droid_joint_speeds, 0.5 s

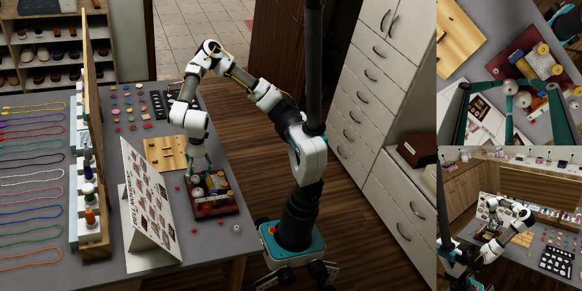R joints 140 32 -119 106 -63 75 133, 506 -57 83, 1 0 -100, -34 94 0, 35, tips 0 -22 199, 21 13 199, -22 13 199. Torso joints 176. Base. Camera 758 982 1228, -23 -71 -67, -96 26 6

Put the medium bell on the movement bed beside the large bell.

[-0.02, 0.00, -0.02, 0.03, -0.05, -0.04, 0.03, 0.88, 0.000, 0.000, 0.000, 0.000, 0.000, 0.000, 0.000, 0.000, 0.000, 0.000, 0.000, 0.000, 0.000]
